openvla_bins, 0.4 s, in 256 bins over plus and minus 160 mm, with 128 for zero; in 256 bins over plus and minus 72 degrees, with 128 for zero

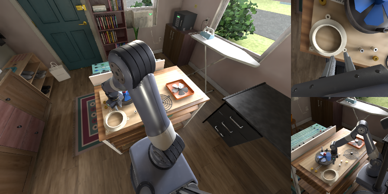R -201 78 719, 0 61 79, 57 -65 50, 26. Base. Head -22 52. Camera 796, 0 -62 -79

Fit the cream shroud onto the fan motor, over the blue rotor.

127 173 142 128 78 65 61 128 128 128 128 128
